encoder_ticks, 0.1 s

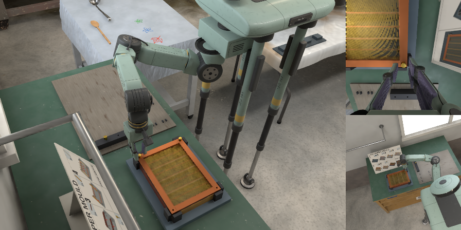R joints 23 108 -81 97 -71 97 -14, 671 231 95, 0 -1 -100, 100 0 0, 25. Torso joints 570. Base. Camera 963 899 990, -38 -60 -70, -86 50 4
2315,3279,1132,3150,1240,3155,1890,25,570,0,0,2048

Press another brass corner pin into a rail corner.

2327,3288,1144,3129,1248,3173,1863,25,570,0,0,2048
